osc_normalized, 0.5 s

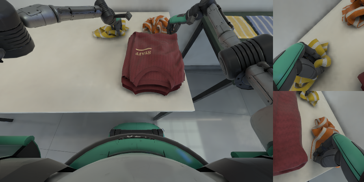R 732 -215 797, 7 7 -100, 62 78 10, 0, tips 15 39 125, 21 51 126, 4 48 125, -12 47 121, -28 51 109. L 752 111 801, 14 -1 -99, -99 9 -14, 6, tips 15 -36 125, 21 -58 126, 4 -56 126, -13 -55 122, -28 -55 110. Base. Head 0 54. Camera 155 0 1198, 40 0 -92, 0 -100 0

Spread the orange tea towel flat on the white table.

[0.000, 0.000, 0.000, 0.000, 0.000, 0.000, 1.00, 0.030, 0.203, -0.116, -0.016, -0.108, -0.057, 0.006, -0.065, -0.033, 0.000, 0.000, 0.000, 0.000, 0.000, 0.000, 0.000, 0.000, 0.000, 0.000, 0.000, 0.000, 1.00, 0.000, -0.003, 0.000, 0.001, 0.054, 0.001, -0.001, 0.044, 0.000, -0.002, 0.037, 0.000, -0.001, 0.023, 0.000, 0.000, 0.000, 0.000, 0.000, 0.000]
